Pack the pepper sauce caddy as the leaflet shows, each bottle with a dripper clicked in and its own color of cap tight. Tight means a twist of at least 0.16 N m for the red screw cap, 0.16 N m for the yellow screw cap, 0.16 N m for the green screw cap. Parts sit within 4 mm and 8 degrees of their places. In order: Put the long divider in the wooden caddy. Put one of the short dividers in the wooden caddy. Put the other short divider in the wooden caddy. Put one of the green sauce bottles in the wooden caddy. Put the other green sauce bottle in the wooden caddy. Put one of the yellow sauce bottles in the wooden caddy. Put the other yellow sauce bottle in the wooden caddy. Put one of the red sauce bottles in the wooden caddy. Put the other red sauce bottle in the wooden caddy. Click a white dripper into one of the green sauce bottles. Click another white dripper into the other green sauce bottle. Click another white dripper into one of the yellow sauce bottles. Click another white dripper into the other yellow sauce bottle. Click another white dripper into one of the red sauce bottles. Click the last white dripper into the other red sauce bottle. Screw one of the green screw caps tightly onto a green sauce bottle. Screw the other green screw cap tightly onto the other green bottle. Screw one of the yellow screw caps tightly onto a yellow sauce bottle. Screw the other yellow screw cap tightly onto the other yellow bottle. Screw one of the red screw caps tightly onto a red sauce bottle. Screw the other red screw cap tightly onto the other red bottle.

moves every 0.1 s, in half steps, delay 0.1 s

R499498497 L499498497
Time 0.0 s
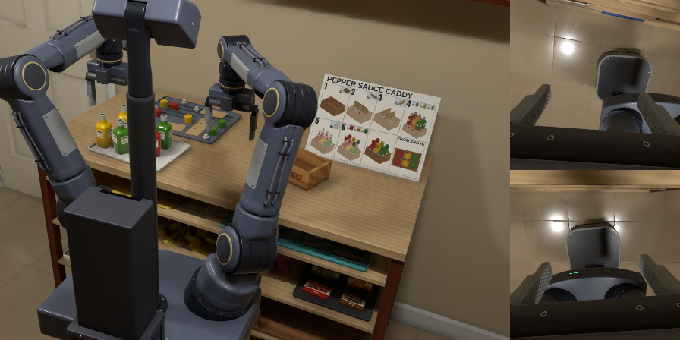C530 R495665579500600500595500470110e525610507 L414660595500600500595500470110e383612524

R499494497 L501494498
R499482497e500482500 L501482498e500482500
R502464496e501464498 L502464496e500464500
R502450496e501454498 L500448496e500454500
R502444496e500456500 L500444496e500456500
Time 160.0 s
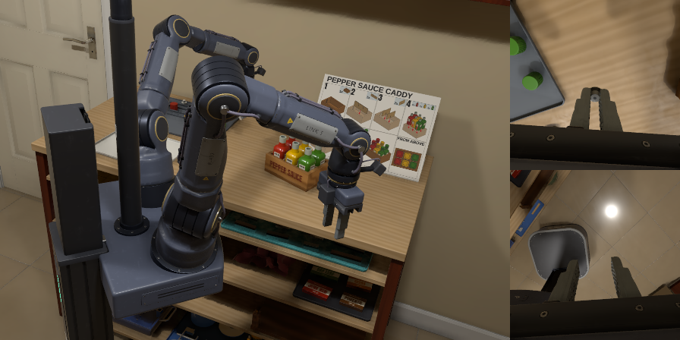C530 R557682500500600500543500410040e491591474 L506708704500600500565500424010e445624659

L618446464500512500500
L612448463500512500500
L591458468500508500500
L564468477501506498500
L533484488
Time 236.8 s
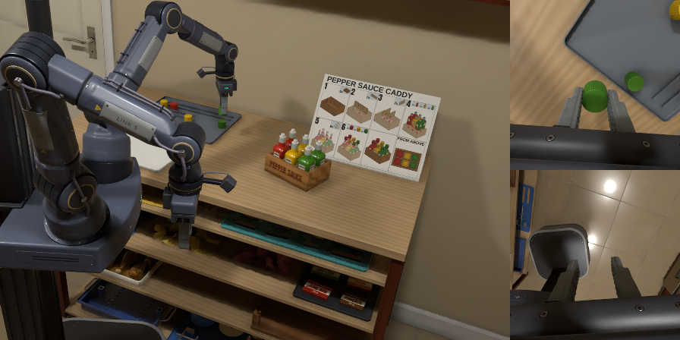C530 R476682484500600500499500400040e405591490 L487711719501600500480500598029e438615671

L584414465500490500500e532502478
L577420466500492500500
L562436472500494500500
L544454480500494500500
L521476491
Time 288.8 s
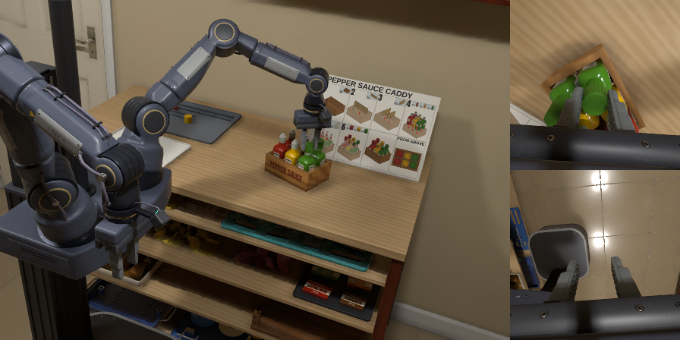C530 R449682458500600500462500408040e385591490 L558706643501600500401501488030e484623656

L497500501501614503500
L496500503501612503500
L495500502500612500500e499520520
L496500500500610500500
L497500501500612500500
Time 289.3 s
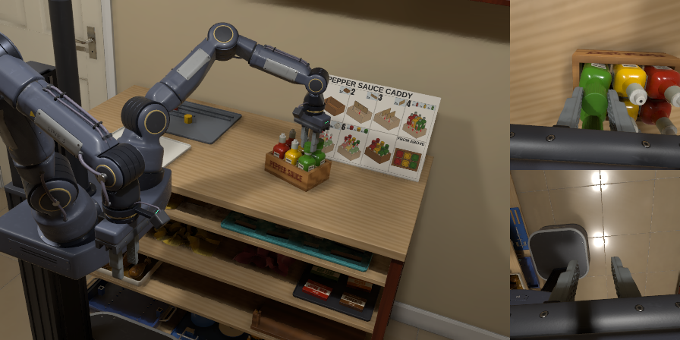C530 R449682458500600500462500408040e385591490 L558706643501600500437500577030e484627660

L497500501502606501500
L498500499500566500500
L498500499500526500500
hold
hold
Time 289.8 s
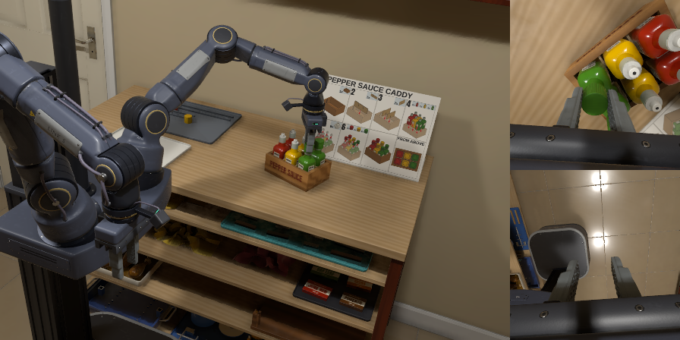C530 R449682459500600500462500408040e385591490 L558706644501600500492500600030e483630663

L498500499500500500510
hold
hold
hold
L497498501500492500500
L498496499500454500500e502498496
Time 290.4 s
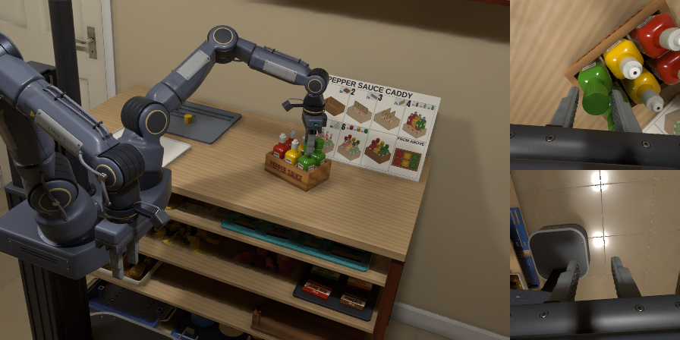C530 R449682459500600500462500408040e385591490 L558707644500600500492500600040e483630663

L498496499500414500500
L497498496500392500500
L498498499500390500500
L498498499498390499500e502486488
L498496499499390497500
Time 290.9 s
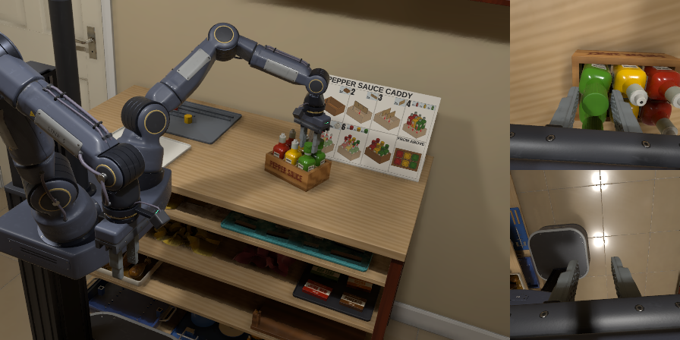C530 R449682458500600500462500408040e385591490 L558707643500600500423500564040e484628660

L498498499501388498500
L498498499500386500500
L500498500500386500500e506492485
L500498500500388500500
L498498499500390500500
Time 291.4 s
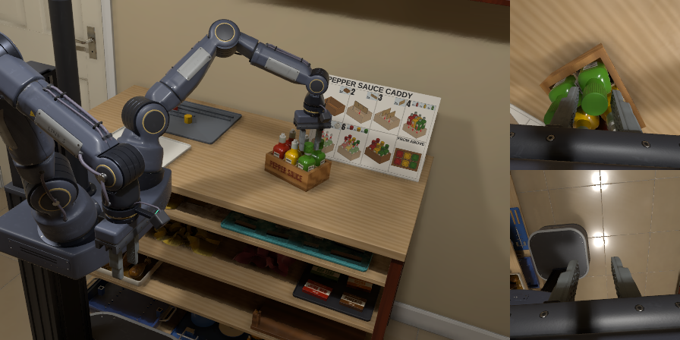C530 R449682458500600500462500408040e385591490 L558707643500600500405500470040e484624656

L498496499498388499500
L499498502500388500500
L499498502500390500500e503490486
L497498501500388500500
L496498503501390498500
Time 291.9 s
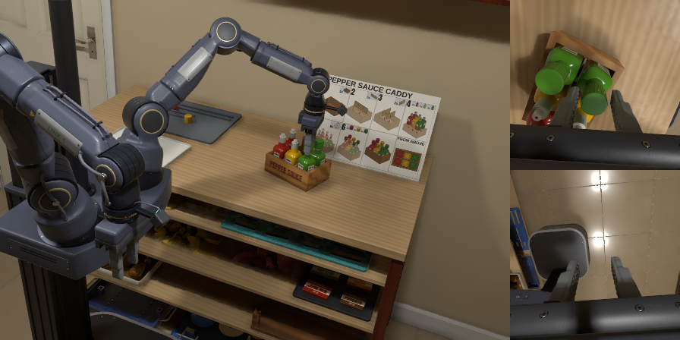C530 R449682458500600500462500408040e385591490 L559706643500600500474500404040e485620652

L497498501501390498500
L497498501500386500500
L497498501498388499500e502494488
L497498501499390497500
L496498500500388500500
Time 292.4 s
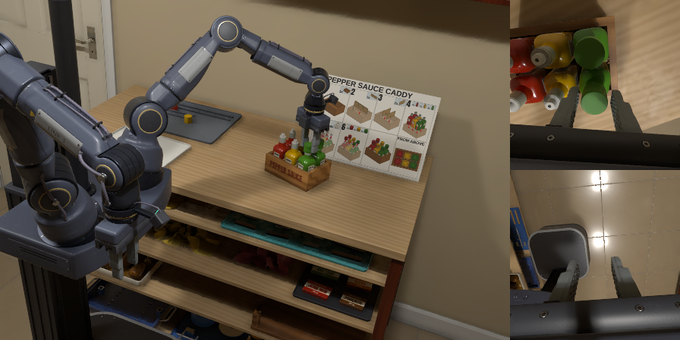C530 R449682458500600500462500408040e385591490 L558707644500600500566500425040e486617647

L496498498500388500500
L498498499500390500500
L497498501501390498500e501494485
L497498501499386497500
L496498500498388499500
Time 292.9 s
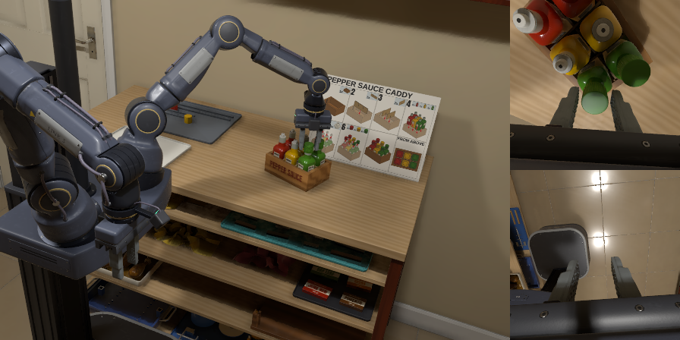C530 R449682458500600500462500408040e385591490 L558707644500600501599500515040e487615642

L496498500500386500500
L496498498500388500460
L496498498500390500500
L498498499500394500500e504494484
L498498499501432498500
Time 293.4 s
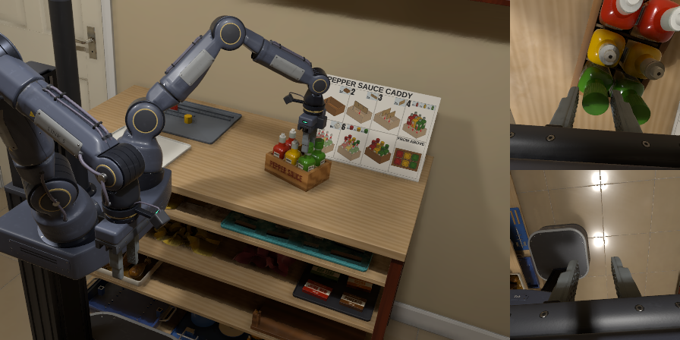C530 R449682458500600500462500408040e385591490 L558706644500600500541500591040e487613637

hold
hold
L498498499500500500500
hold
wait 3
L498498499500544500500
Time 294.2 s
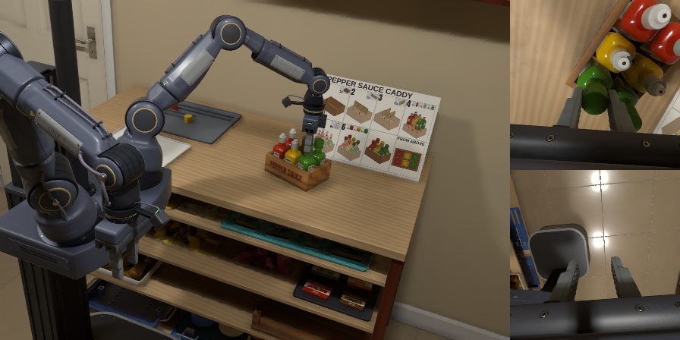C530 R449682458500600500462500408040e385591490 L558706644500600500521500598030e488613636

L498500499500590500500
L497500501500610500500
L497500501500612500500
L497500501500612500500e496512525
L500500500500614500500
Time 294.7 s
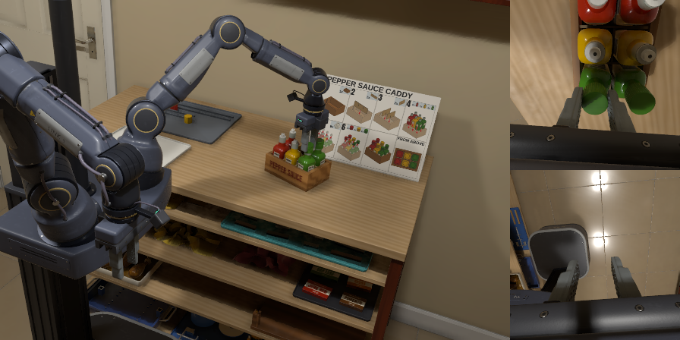C530 R449682459500600500462500408040e385591490 L558707644500600501579499562030e487613639

L500500500499612502500
L498500499500612500500
L498500499500614500500
L498500499500610500500
L498500499500612500500e499514524
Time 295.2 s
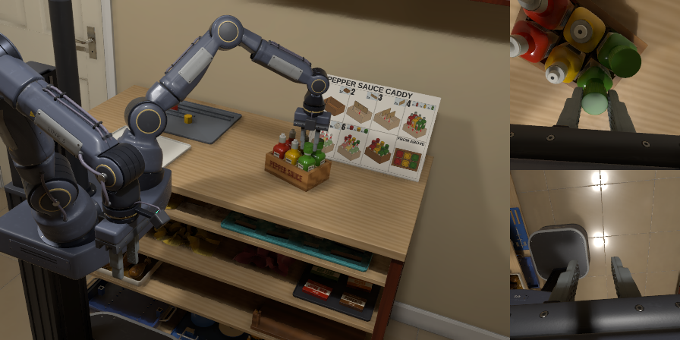C530 R449682459500600500462500408040e385591490 L558707644500600500594500466030e486616644

L498500499500612500500
L499500497500612500500
L499500497500614500500
L499500497500612500500
L496500498500610500500e500514522
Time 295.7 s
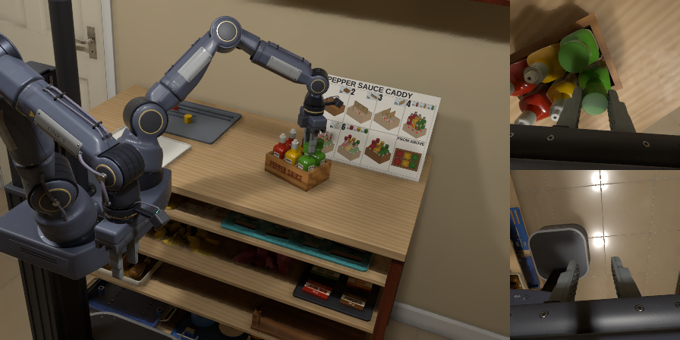C530 R449682459500600500462500408040e385591490 L558707644500600500522500402030e485619649

L496500498500612500500
L496500498500614500500
L496500498502612501500
L496500498502610501500
L496500498500612500500e499518520
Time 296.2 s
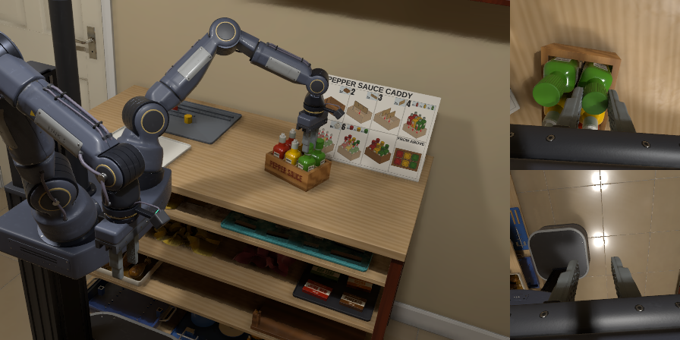C530 R449682459500600500462500408040e385591490 L558707643500600500430500428030e485622654

L496500498500614500500
L496500498500614500500
L496500498500612500500
L496500500500612500500e499520520
L496500500500614500500
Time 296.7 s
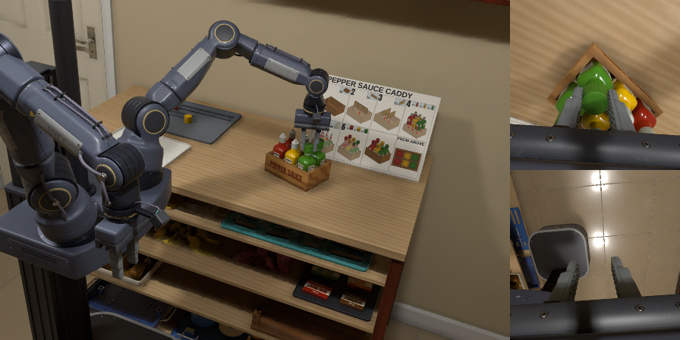C530 R449682459500600500462500408040e385591490 L558707643500600500402500519030e484625658

L496500500500612500500
L497500501500612500500
L498500499500614500500e501520516
L498500499500606500500
L498500499500568500500
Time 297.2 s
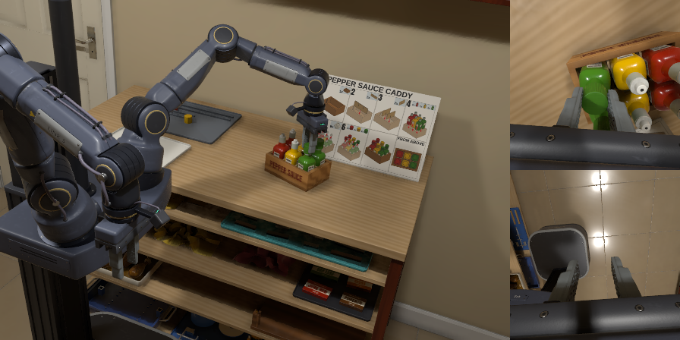C530 R449682459500600500462500408040e385591490 L558707644500600500463500593030e484630662

L498498499500528500500
hold
hold
L498498499501498498510
L498498499501498498509
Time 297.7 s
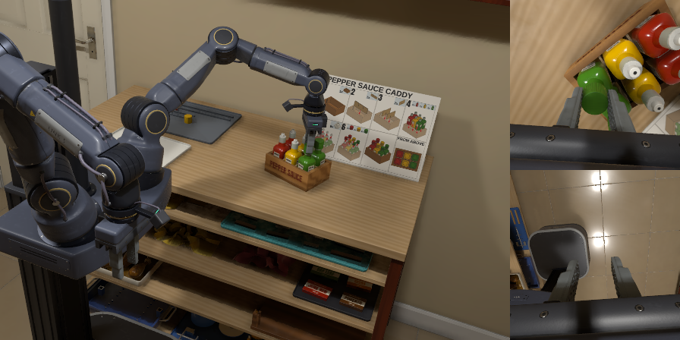C530 R449682459500600500462500408040e385591490 L558707644500600500493500600030e484631663

hold
L497498501500500500500
hold
hold
L498498499500494500500
L498498499500458500500
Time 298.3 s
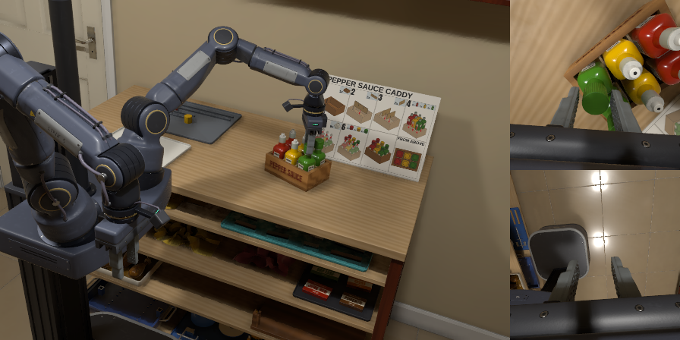C530 R449682459500600500462500408040e385591490 L558707644500600500493500600039e484631663

L496498498499418497500e499490493
L497498496499398497500
L498498499500394500500
L499498497500392500500
L500498500500392500500
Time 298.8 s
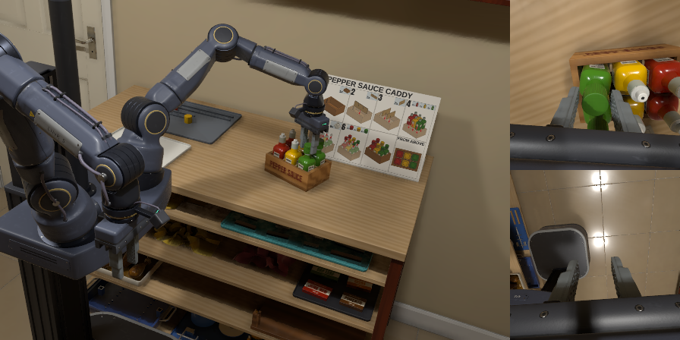C530 R449682459500600500462500408040e385591490 L558707643500600500432500574039e484628661

L498498499500392500500e501488489
L498498499500392500500
L498498499501392498500
L500498500501392498500
L498496499498394499500
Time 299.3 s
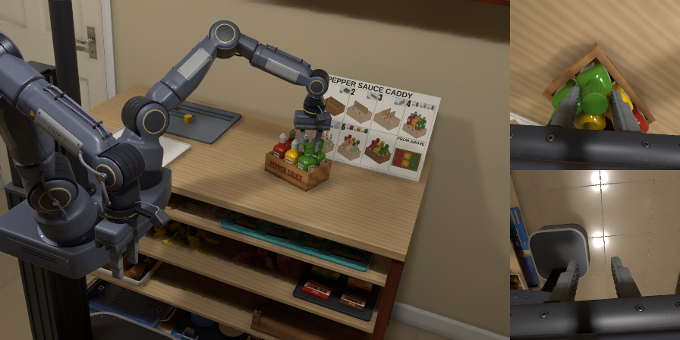C530 R449682459500600500462500408040e385591490 L558707643500600500401500486039e485624657

L499498502498394499500e502492488
L499498502500392500500
L497498501500390500500
L498496499500394500500
L497498501500394500500
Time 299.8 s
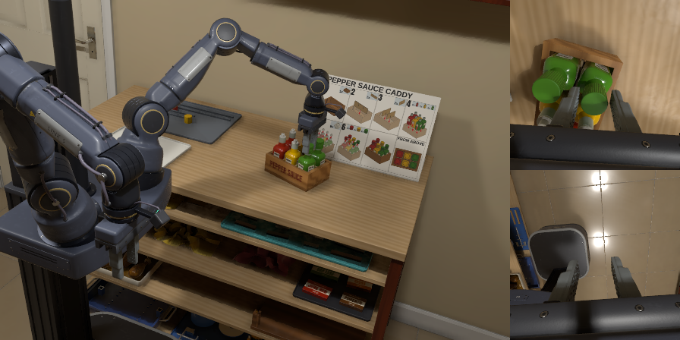C530 R449682459500600500462500408040e385591490 L558707643500600500456500410039e485621652

L499498502501392498500e502492488
L497498501501390498500
L497498501498392499500
L497498501498394499500
L497498501500390500500
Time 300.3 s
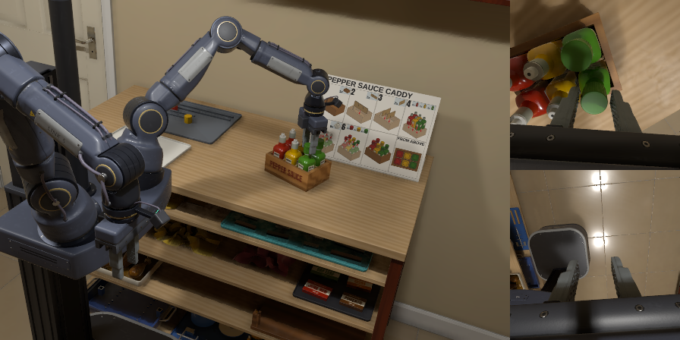C530 R449682459500600500462500408040e385591490 L558707644500600500547500412039e486618648

L496498500500390500500
L496498500500390500500e503492486
L496498500500392500500
L497498501501392498500
L498498499501390498461
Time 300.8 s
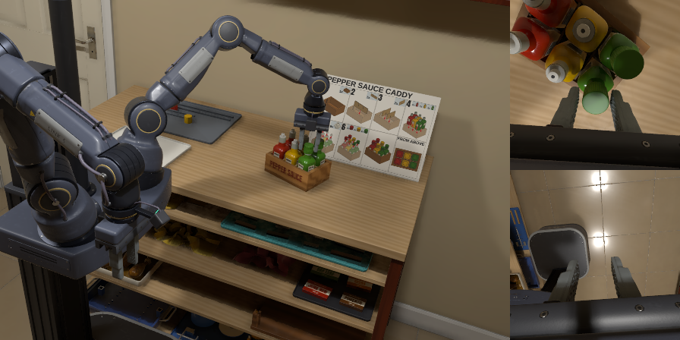C530 R449682458500600500462500408040e385591490 L558707644500600500599500489039e487616644

L496498498498392499500
L496498500498400499500
L497498501500436500500
hold
L498498499500496500500
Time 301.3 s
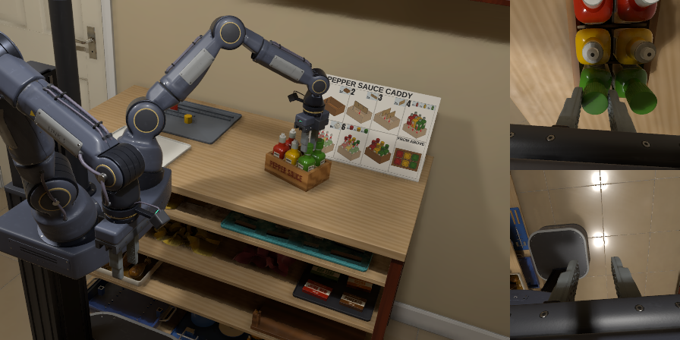C530 R449682458500600500462500408040e385591490 L558707644500600500574500568030e488614638

hold
hold
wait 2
L498498499501544498500e497506514
L500500500501588498500
L497500501500610500500
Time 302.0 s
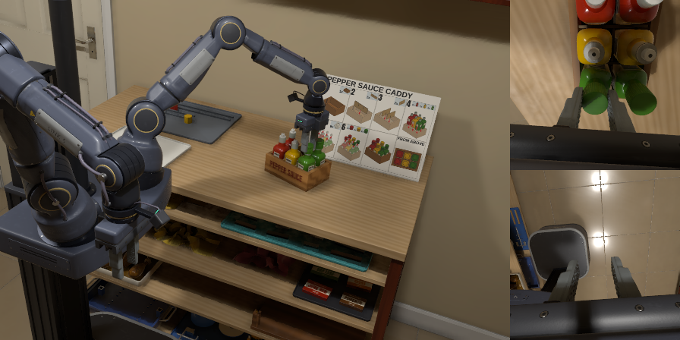C530 R449682458500600500462500408040e385591490 L558707644500600500579500561029e487614639

L499500502500612500500
L500500500500610500500
L500500500500608500500
L498500499500596500500e498510521
L498500499500580500500
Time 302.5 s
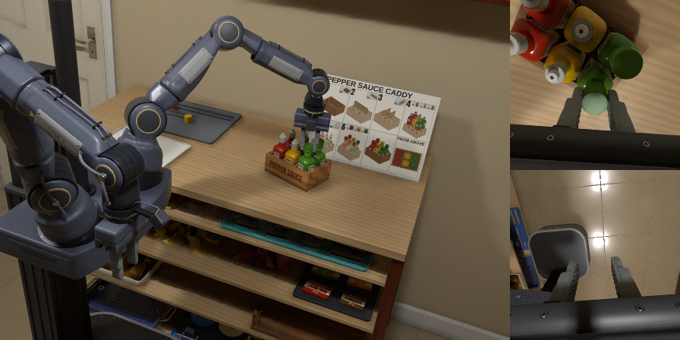C530 R449682458500600500462500408040e385591490 L558707644500600500595500469029e487616644

L498500499500570500500
L498498499500568500500
L498498499500500500500
hold
hold
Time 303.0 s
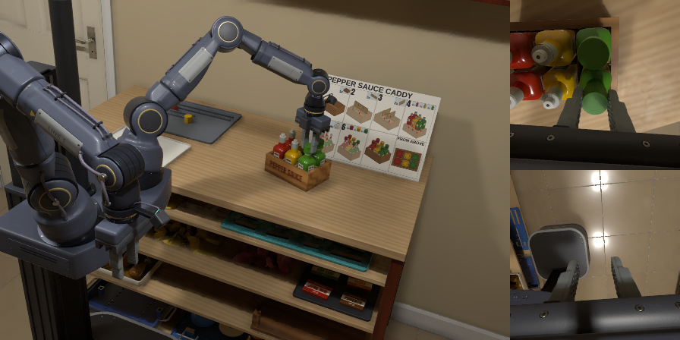C530 R449682459500600500462500408040e385591490 L558707644500600500569500427029e486618647

L497498501
hold
hold
L497498501500494500500
L497498501500484500511
L497498501500482500500
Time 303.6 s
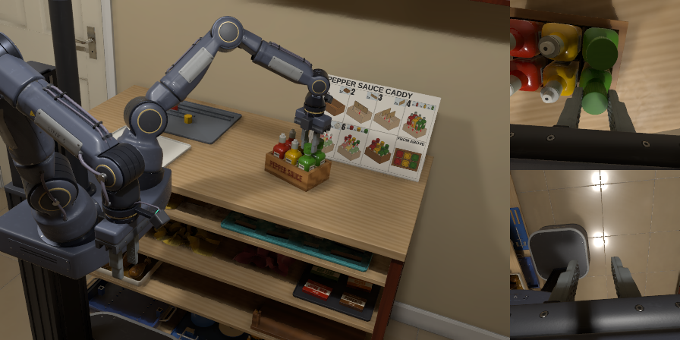C530 R449682458500600500462500408040e385591490 L558707644500600500576500435029e486617646

hold
hold
hold
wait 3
L496498498
hold
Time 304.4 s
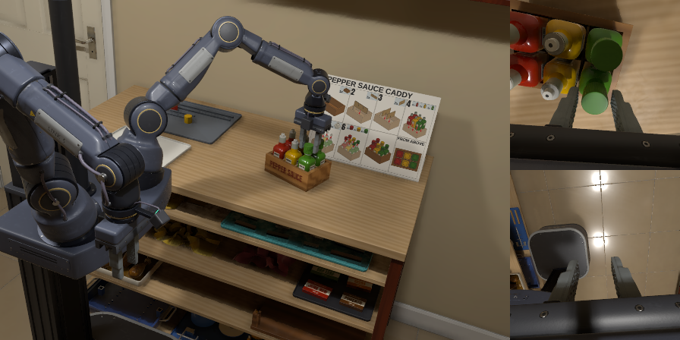C530 R449682458500600500462500408040e385591490 L558707644499600500580500440040e487617646

hold
L498494499
L498468499
L495442504501498498500
L487428525501484498500
